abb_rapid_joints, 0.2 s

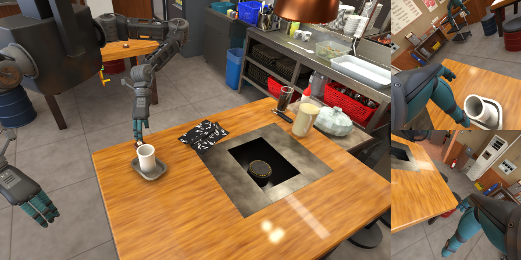R joints -2 145 -37 129 54 1 77, 403 -464 314, 0 0 -100, 100 0 0, 96, tips 15 -12 123, 21 106 124, 4 106 125, -13 107 122. L joints 87 38 -100 125 60 -49 35, 394 -22 251, 1 0 -100, -47 88 -1, 96, tips 15 12 123, 23 -105 124, 6 -106 125, -10 -40 66. Torso joints 368. Base. Camera 928 -584 889, -34 68 -65, 88 47 2
T_ROB_R: MoveAbsJ [-1.7,145.3,-36.5,129.3,54.0,1.1,77.3], vmax, fine, tool0;
T_ROB_R: g_MoveTo 96.0;
T_ROB_R: Set_thumb [14.9,-12.0,123.1];
T_ROB_R: Set_index [21.1,105.6,124.2];
T_ROB_R: Set_middle [3.9,106.3,125.3];
T_ROB_R: Set_ring [-12.6,106.7,121.6];
T_ROB_L: MoveAbsJ [87.2,38.2,-100.3,125.2,60.3,-49.0,35.2], vmax, fine, tool0;
T_ROB_L: g_MoveTo 96.0;
T_ROB_L: Set_thumb [14.8,12.0,123.0];
T_ROB_L: Set_index [23.2,-105.5,124.3];
T_ROB_L: Set_middle [5.7,-106.0,125.4];
T_ROB_L: Set_ring [-9.9,-39.8,65.9];
Set_torso [368.1];
Set_base [0.0,0.0,0.0];

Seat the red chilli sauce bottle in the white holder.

T_ROB_R: MoveAbsJ [-1.9,145.4,-36.2,129.1,54.1,1.2,77.5], vmax, fine, tool0;
T_ROB_L: MoveAbsJ [87.3,38.1,-100.3,124.9,60.5,-48.9,34.9], vmax, fine, tool0;
T_ROB_L: Set_thumb [14.8,12.3,123.4];
T_ROB_L: Set_index [23.1,-105.6,124.2];
T_ROB_L: Set_middle [5.8,-106.0,125.4];
T_ROB_L: Set_ring [-10.3,-39.4,66.2];
Set_base [6.8,11.3,0.0];
